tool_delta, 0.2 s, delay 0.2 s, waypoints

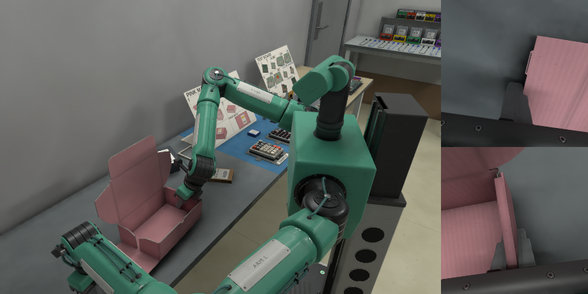R -151 790 899, -42 89 16, 48 7 87, 9. L -330 791 537, 1 100 1, 47 -2 88, 0. Base. Camera 812, 0 52 86, 100 0 0

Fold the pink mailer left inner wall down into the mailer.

R495502509500501500498 L500515477490500500500 B500500500
